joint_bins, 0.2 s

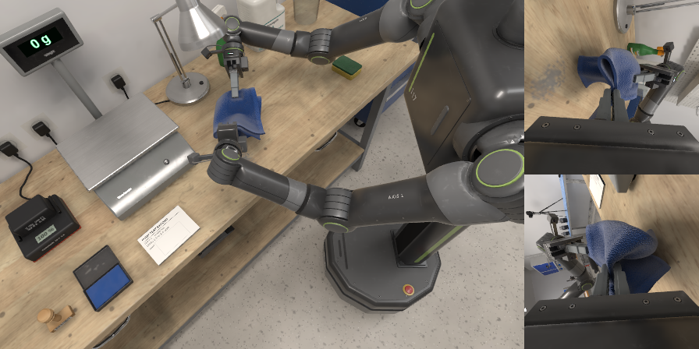R joints 39 31 64 93 -103 11, 597 -233 1046, -5 89 -46, 3 -46 -89, 7. L joints 41 -9 76 54 -89 30, 594 -90 1048, 5 -88 -47, 3 -47 88, 2. Torso joints 796. Camera 444 473 1743, 8 -51 -85, -100 -2 -8

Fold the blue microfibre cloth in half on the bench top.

126 126 124 125 129 122 9 125 127 125 127 131 123 0 136
